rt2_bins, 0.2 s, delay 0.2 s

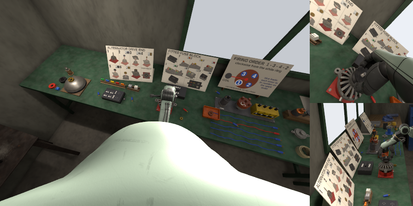R 585 -99 141, 3 -1 -100, 96 -29 3, 44, tips 19 24 148, 31 86 150, 8 88 150, -13 51 67. Camera 96 -1 918, 50 -1 -87, -2 -100 0

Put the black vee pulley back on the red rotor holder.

0 128 128 129 128 128 128 137 127 124 128 128 132 128 128 132 128 128 128 129
